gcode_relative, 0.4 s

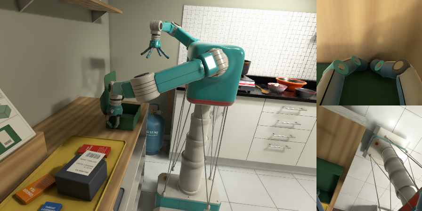R 351 -220 1141, 0 0 -100, -94 34 0, 126, tips 0 -105 99, 102 0 102, 0 104 100, -104 0 101. L 500 225 825, 9 2 -100, 68 73 8, 9, tips 0 12 122, 13 0 123, 0 -11 122, -12 0 123. Base. Camera 201 1055 1303, 7 -93 -37, -99 -10 7

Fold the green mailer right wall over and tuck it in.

T2 G91 G1 X-0.4 Y0.0 Z0.2 A0.0 B0.0 C0.0 S16.9
T2 M100 (thumb) -1.0 20.8 10.0
T2 M100 (index) 22.4 1.0 10.6
T2 M100 (middle) -5.0 -27.5 14.6
T2 M100 (ring) -19.5 1.0 7.7
